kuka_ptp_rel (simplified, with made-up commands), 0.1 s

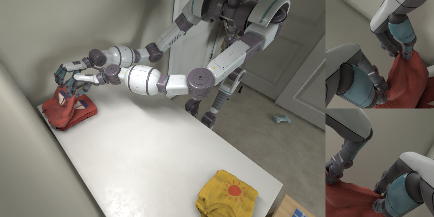R joints 46 26 -5 82 21 -27 6, 946 -414 177, 70 -1 -72, 72 -4 70, 2, tips 21 45 153, 32 68 155, 6 67 155. L joints 86 0 -83 62 -8 -35 61, 933 -296 177, 68 -10 -73, -55 58 -59, 0, tips 21 -45 154, 32 -63 155, 6 -66 155. Torso joints 509. Base. Camera 1062 527 841, -48 -49 -73, -75 66 5

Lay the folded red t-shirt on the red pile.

R: PTP_REL {A1 -0.86, A2 0.69, A3 -0.32, A4 0.56, A5 1.00, A6 -0.23, A7 0.06}
R: GRIP(0.0)
L: PTP_REL {A1 -0.25, A2 0.24, A3 -0.37, A4 0.79, A5 1.46, A6 -0.70, A7 -0.77}
